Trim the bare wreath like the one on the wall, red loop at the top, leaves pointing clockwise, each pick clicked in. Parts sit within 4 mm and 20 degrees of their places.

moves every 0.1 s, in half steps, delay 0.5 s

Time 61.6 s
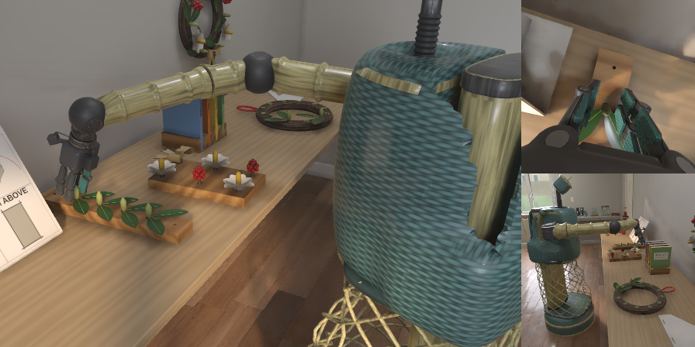C526 R377660554465592517544500590038e499594609

hold
hold
hold
hold
R501500498
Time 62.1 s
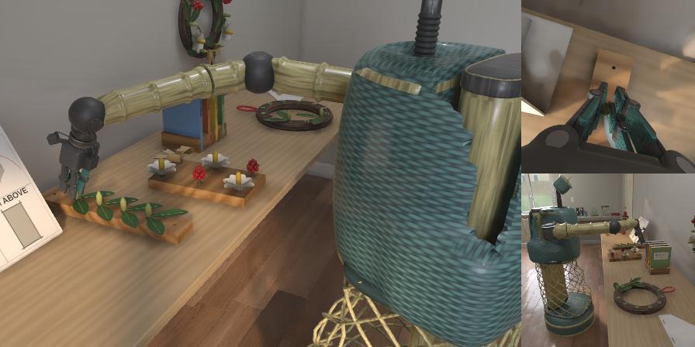C526 R377659554465592517544500590014e499594609

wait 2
R501484498
R501464498
R504436500
R510420506
R534416521498504499500
R561420538498508499500
R583444556501510498500
R596470565501512498500e562480593
R600490570499512497500e567490593
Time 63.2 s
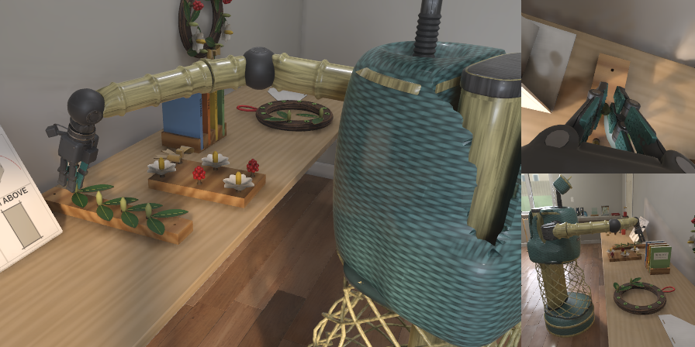C526 R378650554465592517544500590014e500588610

R601500572498512496500e572494592
R603502574499514497500
R603504574499514497500
R602504575500514496500
R599502576500514496500e582500572
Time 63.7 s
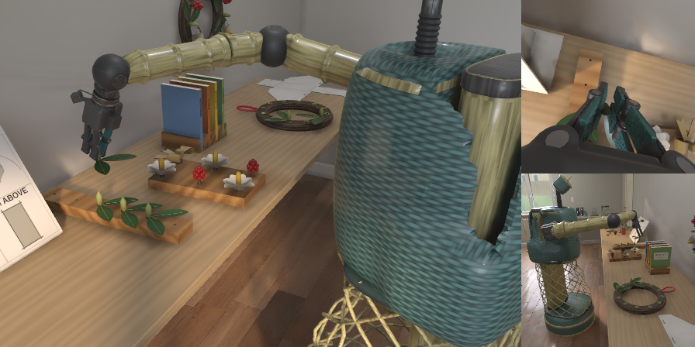C526 R395635565466592519550501587014e511579627

R598502578499514497500
R598502578499514497500
R597502579499514497500
R593502577499514497500
R592502579499514497500e598502551
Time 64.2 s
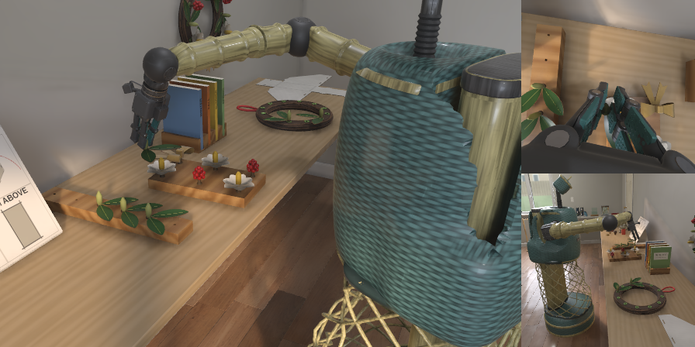C526 R424635586469592523561501580014e536576654

R593502582499514497500e603508550
R594502584499516497500e606508545
R592502583499516497500e609506540
R589504584499514497500e613506535
R588502586501514498500e613510530
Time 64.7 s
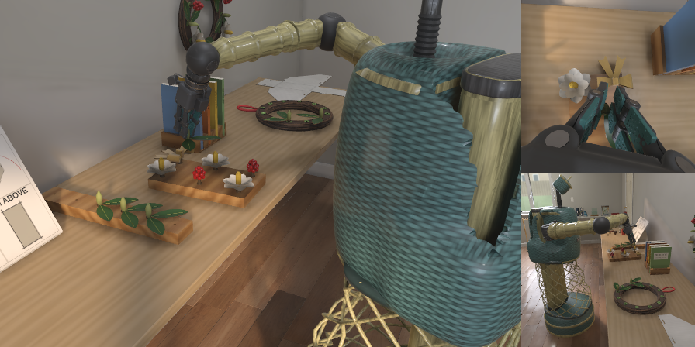C526 R450634607473593526570501571014e562576670

R589502588501514498500
R587502587499514497500
R584502588498516499500
R581500589500516500500e609516507
R580498590501514498500e605518502
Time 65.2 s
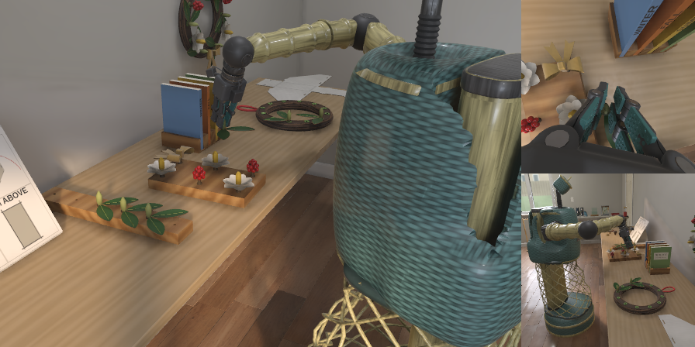C526 R474635630477593528579501562014e592578681

R579500592499514497500e601516497
R577498593500514500500
R575500592500516500500
R574500593501516498500
R573500595501514498500e581516484
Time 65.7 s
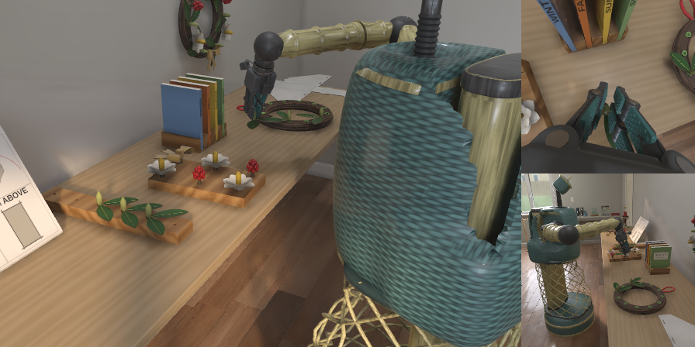C526 R498635654481593531586501550014e623581683

R572498597500514500500e574520483
R569500597500516500500
R566500598501516498500
R565498600501514498500
R567498601500514500500
